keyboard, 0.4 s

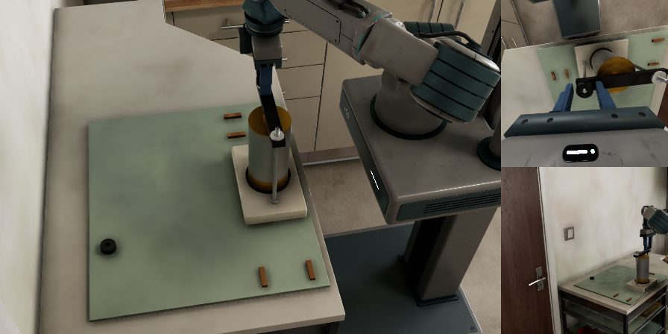R 26 814 904, 1 100 0, 12 0 -99, 41. Base. Camera 1059, 0 76 65, 100 0 0

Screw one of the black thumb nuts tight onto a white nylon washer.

> q17
